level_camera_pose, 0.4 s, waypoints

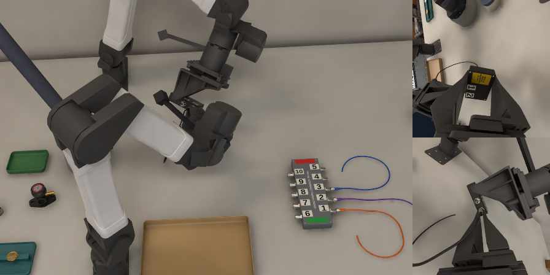R -71 820 908, -5 41 91, 61 -71 35, 7. L -101 830 975, -43 78 -46, 24 59 77, 49. Camera 931, -3 71 71, 100 4 0
R482705477495541591561429535007 L475707494457578454524559577049

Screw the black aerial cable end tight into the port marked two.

R482705477497539592567433531028 L475707494457578454524559577039
